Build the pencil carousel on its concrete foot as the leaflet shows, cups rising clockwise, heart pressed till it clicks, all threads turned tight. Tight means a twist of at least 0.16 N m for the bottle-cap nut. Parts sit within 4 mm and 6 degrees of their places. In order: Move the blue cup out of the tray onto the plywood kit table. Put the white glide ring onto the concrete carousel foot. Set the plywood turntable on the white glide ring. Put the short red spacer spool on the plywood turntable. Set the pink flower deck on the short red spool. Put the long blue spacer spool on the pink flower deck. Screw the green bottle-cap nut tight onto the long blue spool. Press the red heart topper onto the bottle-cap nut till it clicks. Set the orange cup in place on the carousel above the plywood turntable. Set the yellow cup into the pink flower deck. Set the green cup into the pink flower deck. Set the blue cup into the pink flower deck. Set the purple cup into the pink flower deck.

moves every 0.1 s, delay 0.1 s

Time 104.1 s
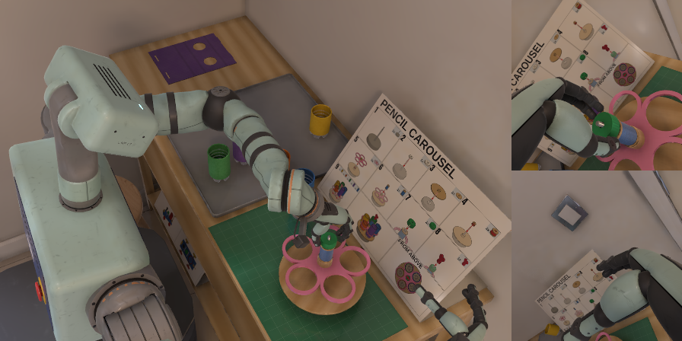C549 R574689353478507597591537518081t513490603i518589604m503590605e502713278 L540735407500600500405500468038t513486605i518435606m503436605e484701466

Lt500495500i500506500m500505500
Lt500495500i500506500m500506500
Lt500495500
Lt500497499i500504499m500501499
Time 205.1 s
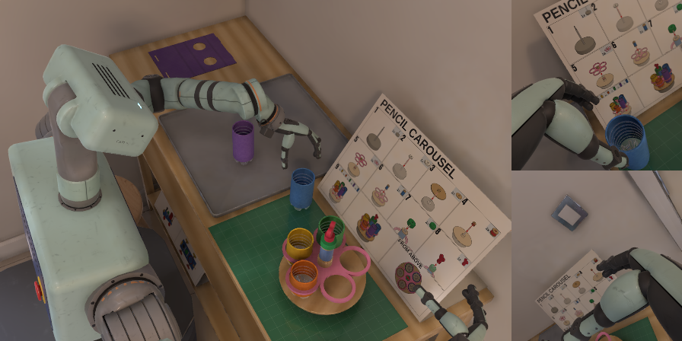C549 R574689352478507597591537518081t513490603i518589604m503590605e502713278 L530744469516592465409500459072t512503605i518419605m504419605e440729510

hold
L499506497t500498500i500502500m500502500
L500513494500501500500t500497501m500501500
L502518492t500499500m500502500
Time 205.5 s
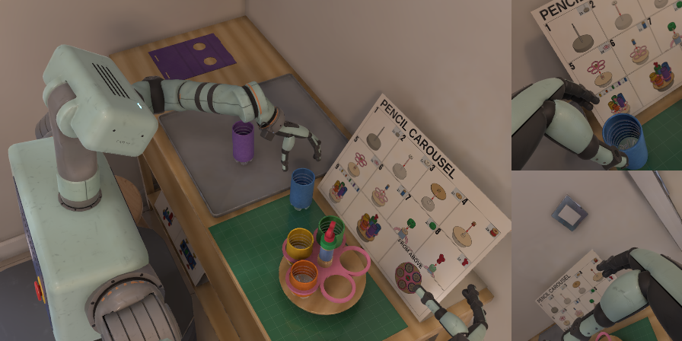C549 R574689352478507597591537518081t513490603i518589604m503590605e502713278 L530746468516592465409500459070t513502605i518420606m504419605e440730510

L502521492t500498500i500501500
L501517494t500497500i500501500
L501510496t500501500i500499500
L500505497t500498500i500503500m500502500
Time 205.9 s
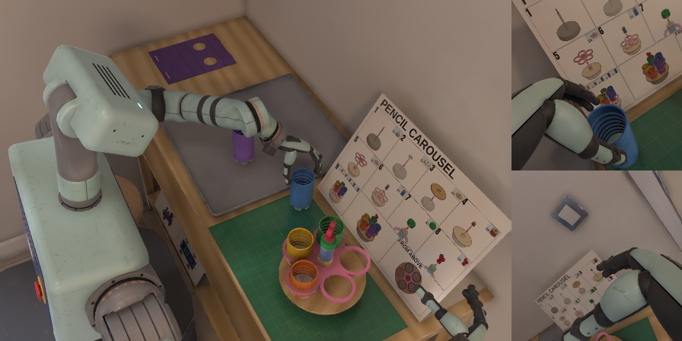C549 R574689352478507597591537518081t513490603i518589604m503590605e502713278 L531755465516592465409500459066t513499605i518421606m504421605e440735507

Lt500501500i500499500m499500500
hold
Li500499500m500499500
Lt500499500i500502500m500503500
Lt500493500i500504500m500505500
L499499500t500492500i500504500
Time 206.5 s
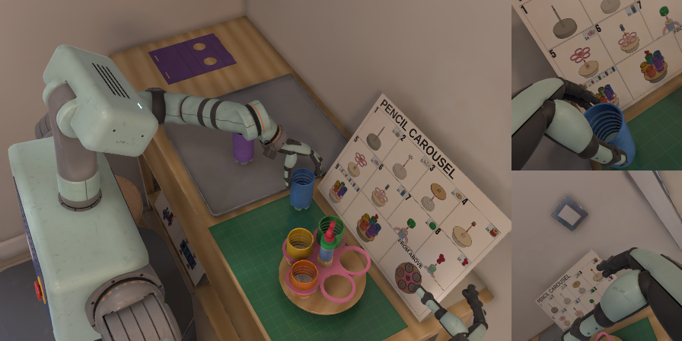C549 R574689352478507597591537518081t513490603i518589604m503590605e502712278 L532756465516592465409500459066t513500605i518421606m503421605e441736506

Lt500498500i500504500m500505500
Lt500498500i500504500m500504500
Lt500498500i500504500
Lt500498500
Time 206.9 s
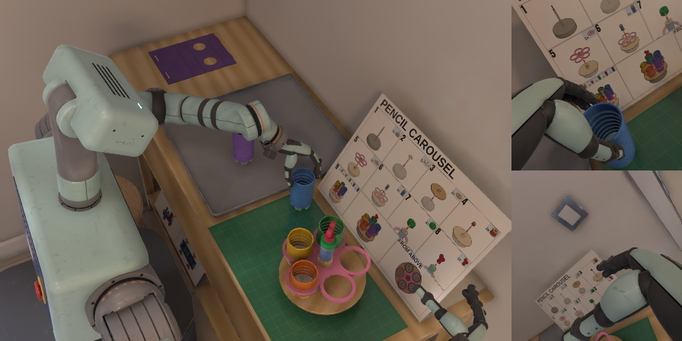C549 R574689352478507597591537518081t513490603i518589604m503590605e502713278 L532756464516592465409500459055t513495605i518426606m503427605e441736506

hold
Lt500500499
Lt500499500i500502500m500502500
Lt500498500
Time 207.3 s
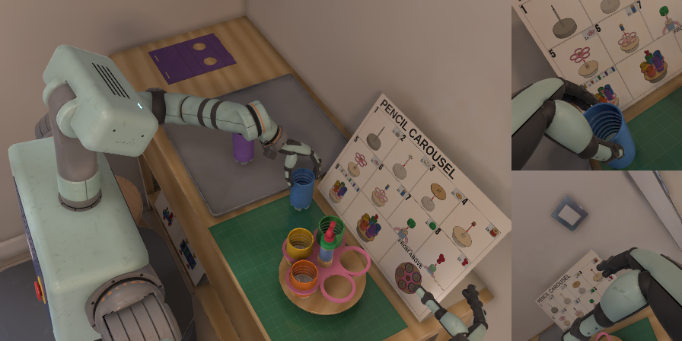C549 R574689352478507597591537518081t513490603i518589604m503590605e502713278 L532756464516592465409500459053t513494605i518429606m503428606e441736506

Lt500497500i500503500m500503500
hold
hold
Lt500496500i500502500
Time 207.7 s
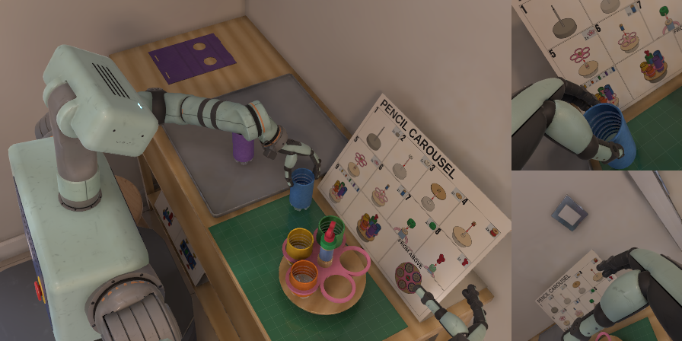C549 R574689352478507597591537518081t513490603i518589604m503590605e502713278 L532756464516592465409500459051t513494605i518430606m503430606e441736506

hold
Li500502500m500502500
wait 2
L501493500500501500500
L505486498500503500500t500497500m500502499
L514478493500507500500t500498500
L522473487499511500500e528487491
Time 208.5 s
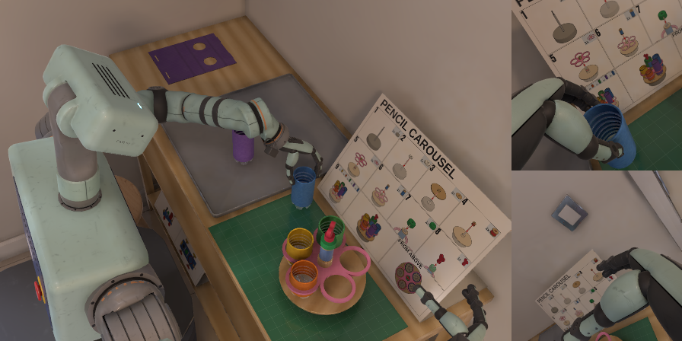C549 R574689352478507597591537518081t513490603i518589604m503590605e502713278 L534752464514592465407500463050t513493605i518431606m503431605e445733505

L529469482499515499500t500499500i500501500
L532467478500517499500
L531465475500518499500
L528464472500518500500t500499500m500501500
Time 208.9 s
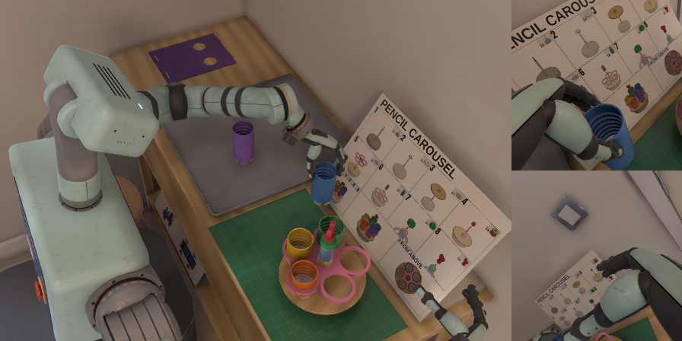C549 R574689352478507597591537518081t513490603i518589604m503590605e502713278 L547739455505592462401500485050t513493605i518431606m503431605e461724498

L524463469500517499500
L520464466500517499500
L516465463500516499500
L513467461500516499500
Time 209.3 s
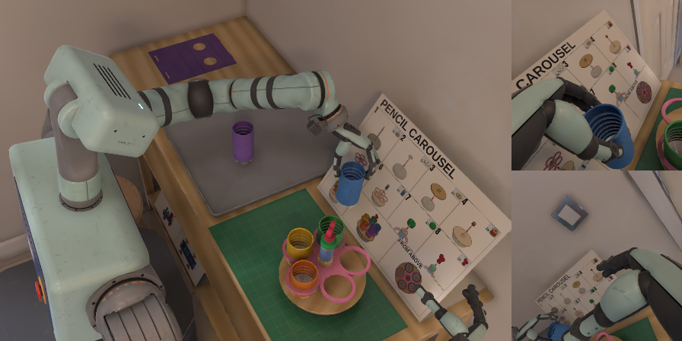C549 R574689352478507597591537518081t513490603i518589604m503590605e502713278 L556726442496592461400499509050t513493605i518431606m503431605e472714488

L507473457500515499500
L501481453500514499500
L494496454500512500500
L489511459500509500500t499500500
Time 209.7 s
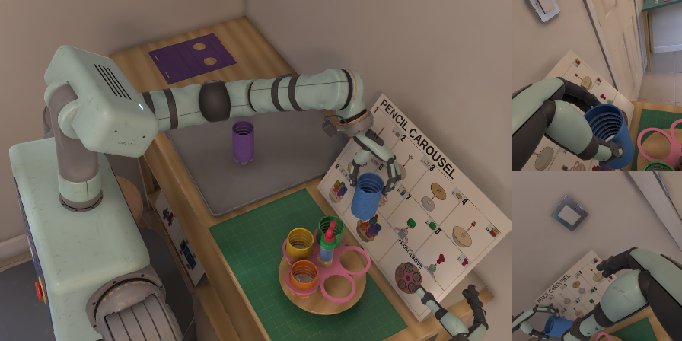C549 R574689352478507597591537518081t513490603i518589604m503590605e502713278 L560714423487592464405500532050t513493605i518431606m503431605e481703473

L489523471499506499500
L491529483499503499500
L494525492
L497516498t500499500
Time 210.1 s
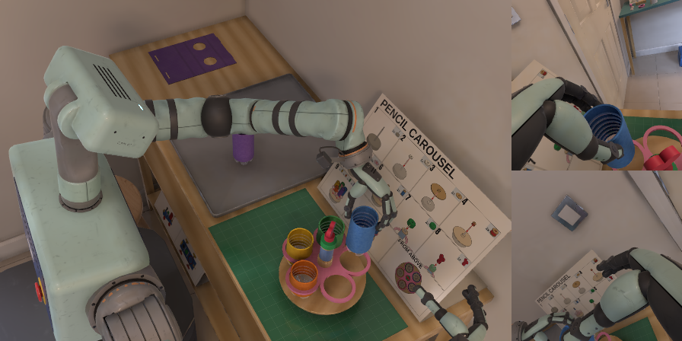C549 R574689352478507597591537518081t513490603i518589604m503590605e502713278 L556724409484592465409500542050t512494605i518431606m503431605e482710469

L498507500500500500500
hold
hold
hold
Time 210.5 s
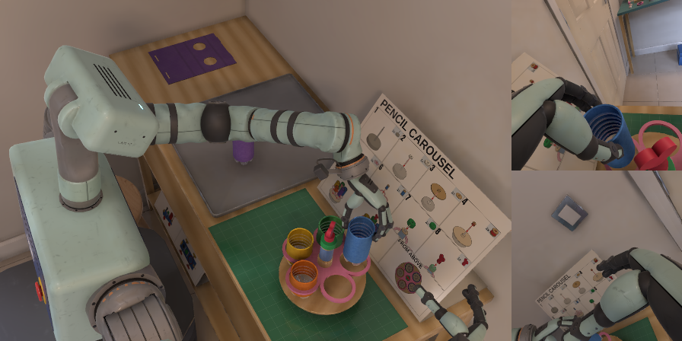C549 R574689352478507597591537518081t513490603i518589604m503590605e502713278 L556729408484592465409500542050t512494605i518431606m503431605e481713468

hold
Lt501499500
L498498501
hold
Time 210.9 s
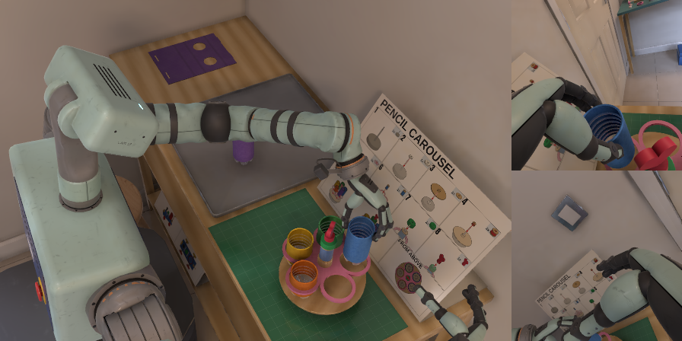C549 R574689352478507597591537518081t513490603i518589604m503590605e502713278 L556729408484592465409500542050t512494605i518431606m503431605e481713468

hold
L498502500
L498506499499500501500
L498508499
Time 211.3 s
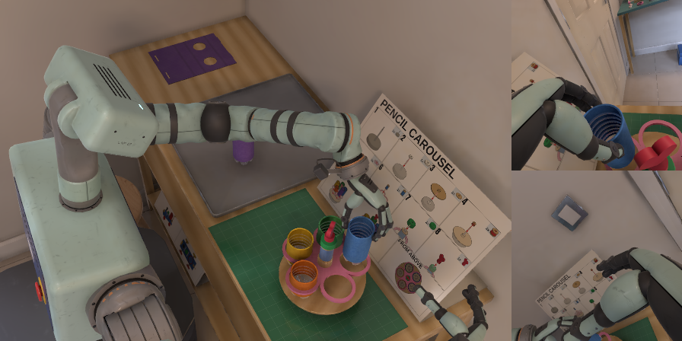C549 R574689352478507597591537518081t513490603i518589604m503590605e502713278 L555730408484592465409500542050t513494605i518431606m503431605e481714468

L498509500
L498511501
L499513501
L499516500t499500500
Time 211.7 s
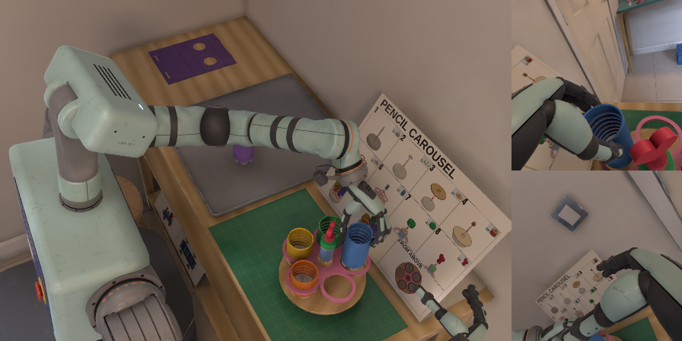C549 R574689352478507597591537518081t513490603i518589604m503590605e502713278 L555735408483592464409500542050t513494605i518431606m503431605e480717468

L498517500
L498515501
L498512501t500499500
hold
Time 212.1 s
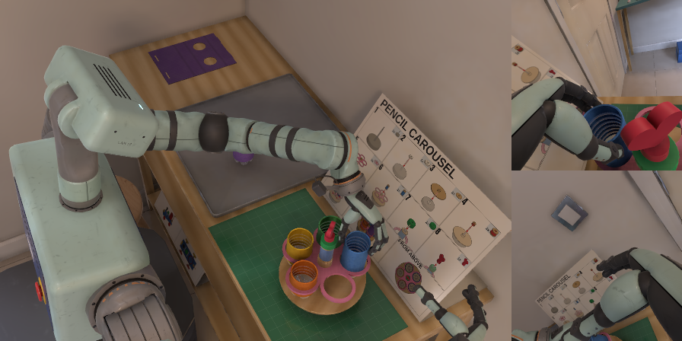C549 R574689352478507597591537518081t513490603i518589604m503590605e502713278 L555743408483592464409500542050t512494605i518432606m503431605e479722468

L498500500
hold
hold
L499498501
L499497501t500499500
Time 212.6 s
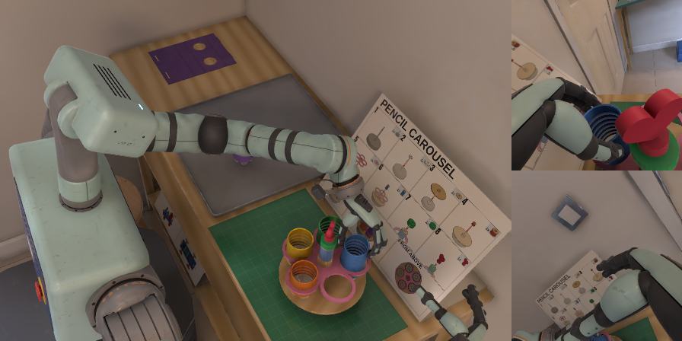C549 R574689352478507597591537518081t513490603i518589604m503590605e502713278 L555744408483592464409500542050t512494605i518432606m503431605e479722468

Lt500501500i500499500m500499500
Lt500502500i500498500m500498500
Lt500503500i500497500m500497500
L498497501t500503500i500497500m500497500
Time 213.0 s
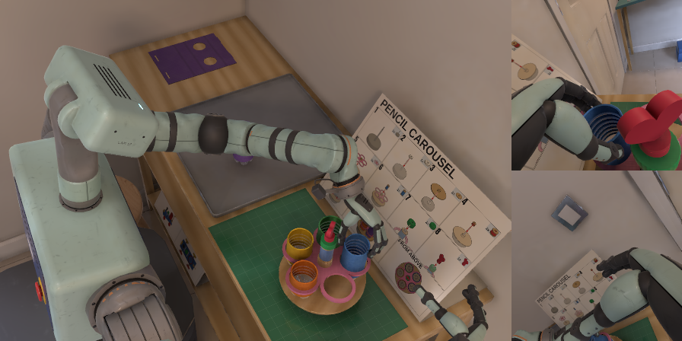C549 R574689352478507597591537518081t513490603i518589604m503590605e502713278 L555743408483592464409500542052t512495605i518430606m503430605e479722468

L499493503t500506500i500492500m500493500
L498488506500499500500t500508500i500489500m500490500
L494483514501496499500t500506500
L489479524501493499500
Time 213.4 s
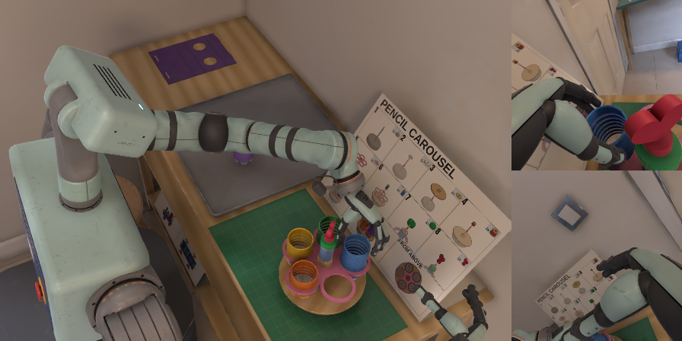C549 R574689352478507597591537518081t513490603i518589604m503590605e502713278 L556741409483592464409499541064t512500605i518423606m503424605e479720469

L480482535501489500500
L472487542502485500500e477507540
L469494545502482500500
L468499545502482500500
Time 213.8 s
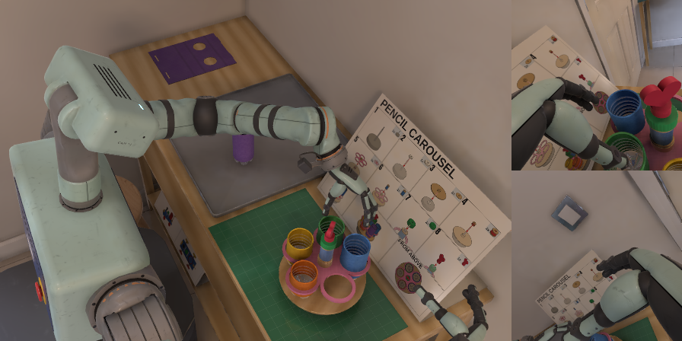C549 R574689352478507597591537518081t513490603i518589604m503590605e502713278 L548734424490593464403500526072t512503605i518418606m503419605e473721484

L468502546503482500500
L469503546503482501500
L470504546502482501500
L470505547502482501500e464502526
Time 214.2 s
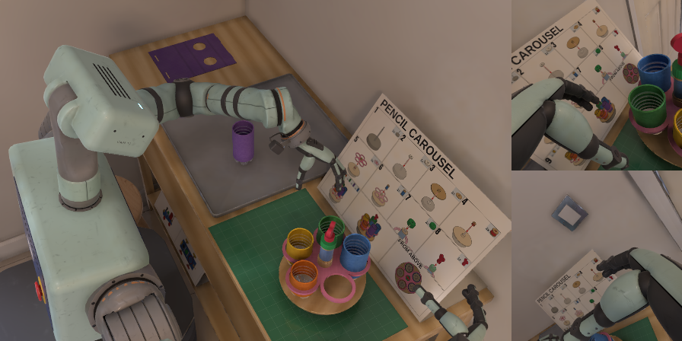C549 R574689352478507597591537518081t513490603i518589604m503590605e502713278 L536735444501594466400500498072t512503605i518418606m503419605e458723501

L470505547503482501500
L470504547503482501500
L470503547502482502500
L469502546502482502500
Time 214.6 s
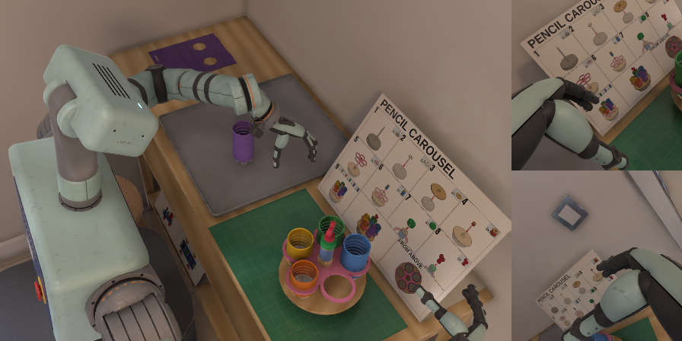C549 R574689352478507597591537518081t513490603i518589604m503590605e502713278 L524737465510595471405501470072t512503605i518418606m503419605e441723513

L467501544503482502500e461491515
L465500544503482502500
L464498542502482502500
L463497540502482502500
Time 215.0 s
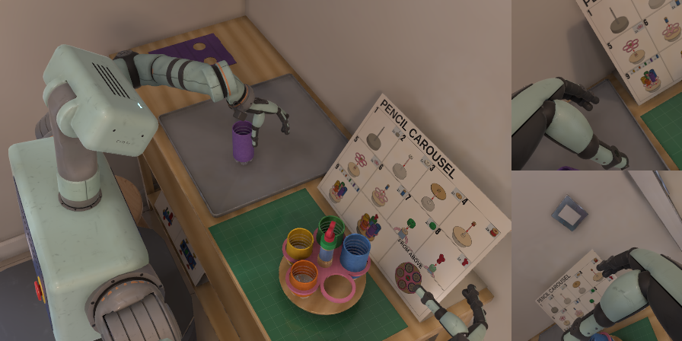C549 R574689352478507597591537518081t513490603i518589604m503590605e502713278 L508738487515597479418500443072t512503605i518418606m503419605e418715522

L465498536502483502500
L470500531501485502500
L478504522501489502500
L487506512501493501500
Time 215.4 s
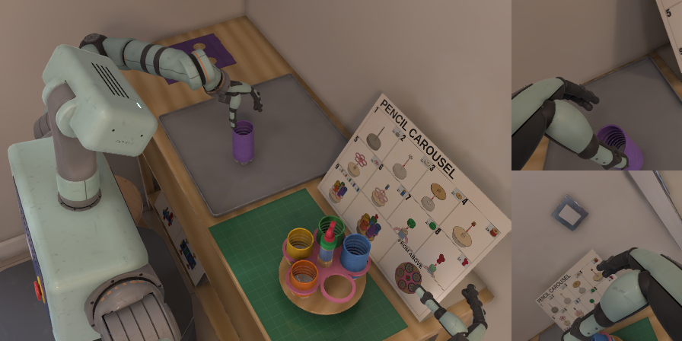C549 R574689353478507597591537518081t513490603i518589604m503590605e502713278 L496738501517597484432500426072t512503605i518418606m503419605e406708523

L494504505
hold
hold
hold
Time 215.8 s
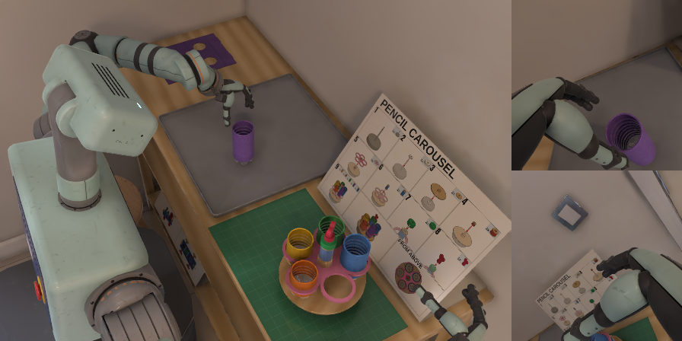C549 R574689353478507597591537518081t513490603i518589604m503590605e502713278 L493740504517597486437500422072t512503605i518418606m503419605e402707523

hold
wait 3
L502507498500499500500m500501500
L504515497t501496500i500502500m500502500
L504521497t500499500i500501500
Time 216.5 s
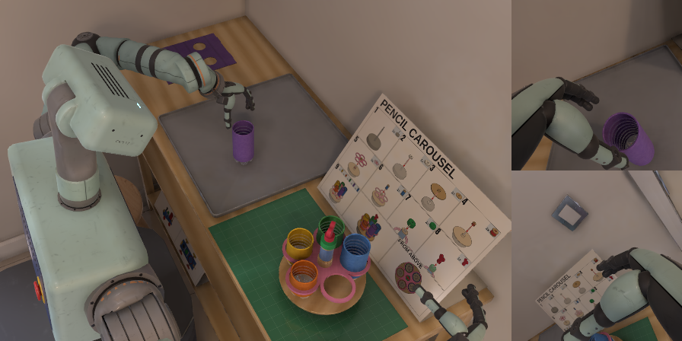C549 R574689353478507597591537518081t513490603i518589604m503590605e502713278 L494744503517597486438500422071t512503605i518419606m503420605e404710523

L503522497t500498500
L502518497t500497500i500502500m500502500
L501512498t500499500i500499500m500501500
L500506499t500497500i500502500m500501500
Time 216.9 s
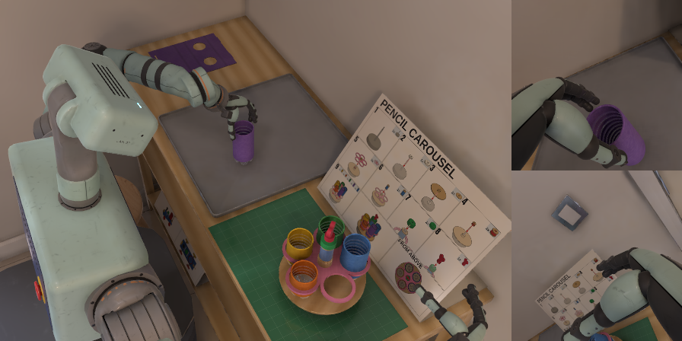C549 R574689353478507597591537518081t513490603i518589604m503590605e502712278 L495752502517597486438500422066t513499605i518420606m503422605e405716522

Lt500501500i500501500m500499501
Lm500499501
Lm500499500
Lt500498500i500501500m500503500
L499499500t500497500i500503500m500504500
L499500500t500497500m500505500
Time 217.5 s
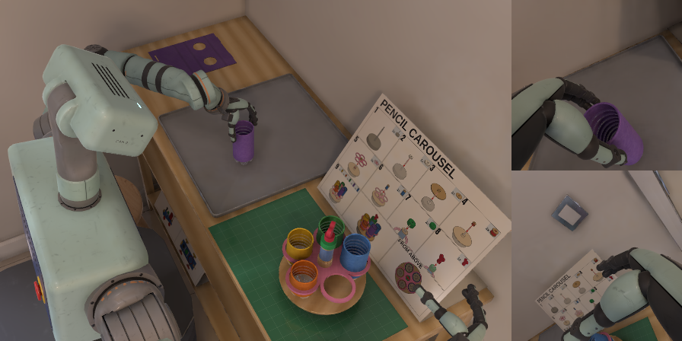C549 R574689353478507597591537518081t513490603i518589604m503590605e502713278 L496753502517597486438500422064t513499605i518422606m503423606e405717522

Lt500497500i500503500m500505500
Lt500497500i500503500m500505500
Lt500497500i500503500
Lt500497500i500503500
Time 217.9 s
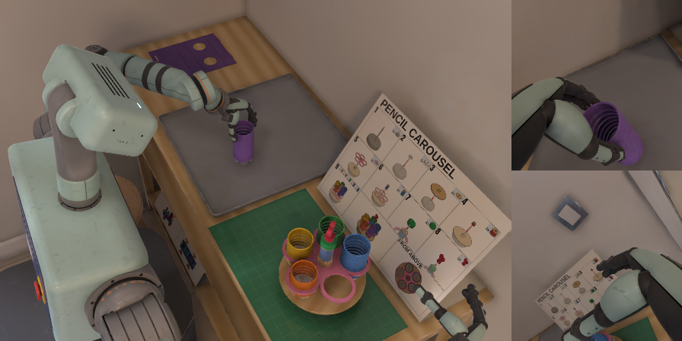C549 R574689353478507597591537518081t513490603i518589604m503590605e502713278 L496753502517597486438500422057t513496605i518426606m503428606e405717522

Lt500497500i500503500
Li500501500m500502499
Lt500497500m500503499
Li500501500
Lt500497500
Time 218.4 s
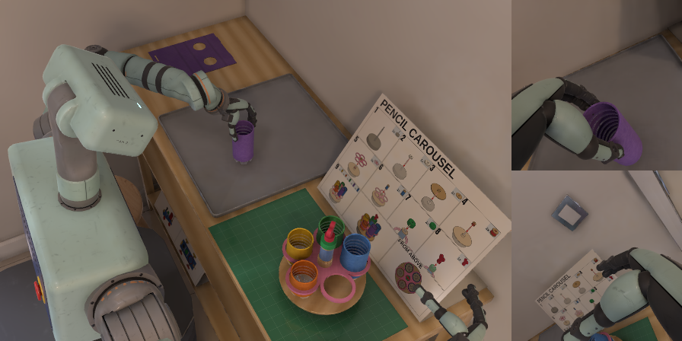C549 R574689353478507597591537518081t513490603i518589604m503590605e502713278 L496753502517597486438500422052t513494605i518428606m503430605e405717522

Lm500503500
Lt500497500
Li500501500
Lt500497500
Lt500496500
hold
Li500501500m501503500
hold
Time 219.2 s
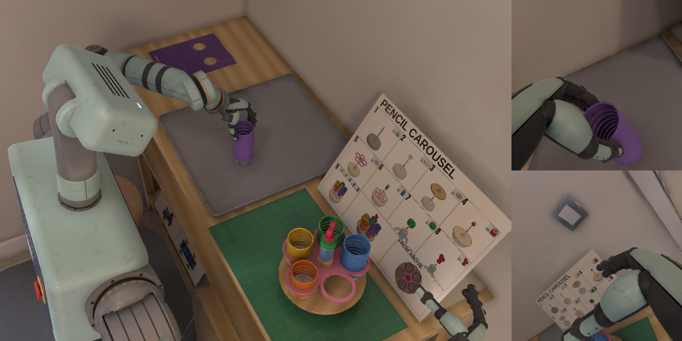C549 R574689353478507597591537518081t513490603i518589604m503590605e502713278 L496753502517597486438500422050t513492605i518430606m503430605e405717522

hold
L501493498500501500500
L504486494500503500500t499497500
L510478487500508500500t499498500e516499501
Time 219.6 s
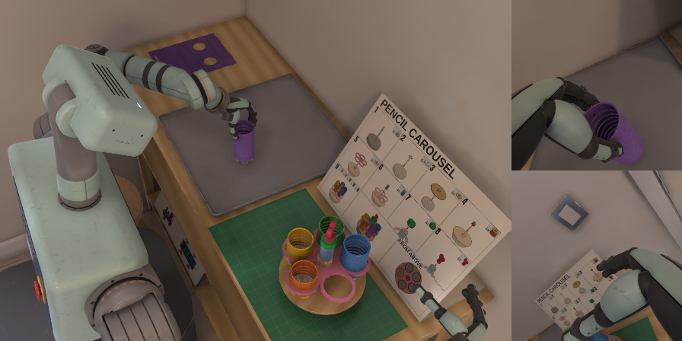C549 R574689353478507597591537518081t513490603i518589604m503590605e502713278 L496751502517598486437500423049t513492605i518430606m504431606e406717522

L517473480500512500500t499499500
L522470473500514500500i500499500
L524468468500516500500
L524468466500518500500
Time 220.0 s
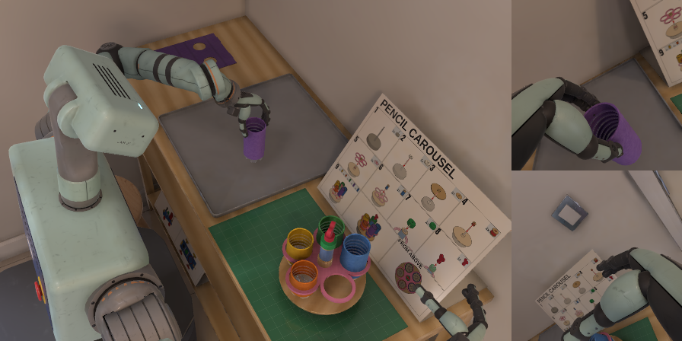C549 R574689353478507597591537518081t513490603i518589604m503590605e502713278 L504740491514598483424500436049t512492605i518430606m504431606e416715522

L524468465499517499500t500499500m499501500
L523469464499516499500t501498500i500501500m499502500
L522470463500516500500t501497500
L522470462500516500500e541492485
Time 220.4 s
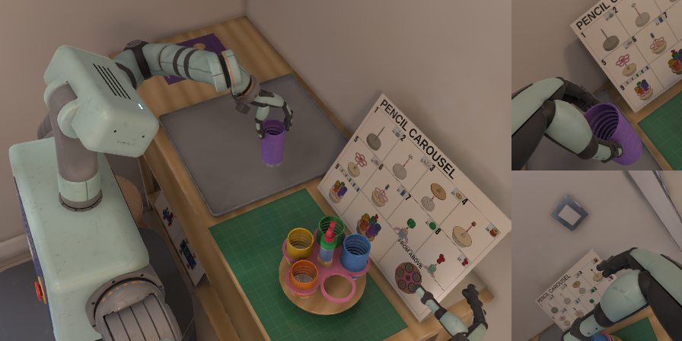C549 R574689353478507597591537518081t513490603i518589604m503590605e502713278 L515727475509598480410499457049t513492605i518430606m503431606e433711519

L521470461499515499500t500497500e540492482
L520471461499515499500e538489480
L519472461500514499500t499499500e537487478
L518471460500513499500e536486476
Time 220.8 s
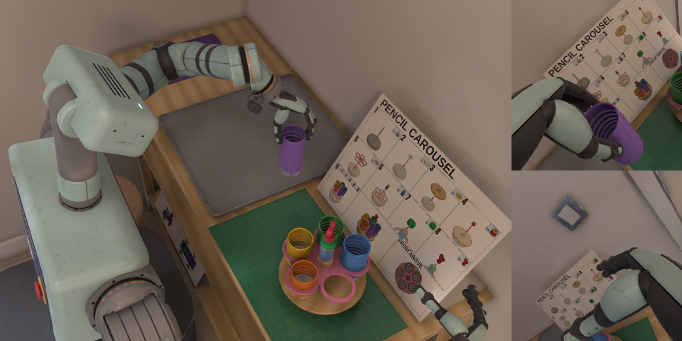C549 R574689352478507597591537518081t513490603i518589604m503590605e502713278 L525714458504598478402499480048t513492605i518430606m503432606e451706511

L518472459499513499500
L517473459499513499500
L516473458500513499500i500499500
L516474457500513500500
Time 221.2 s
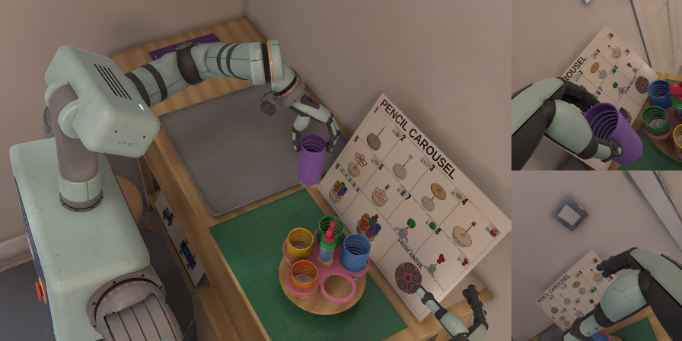C549 R574689352478507597591537518081t513490603i518589604m503590605e502713278 L533702439499598478400499500048t513492605i518430606m503432606e466698499

L516475457499512499500e527487462
L515477456499512499500t500500499e524489460
L515480455500511499500e521487458
L514484454500511499500e518488456
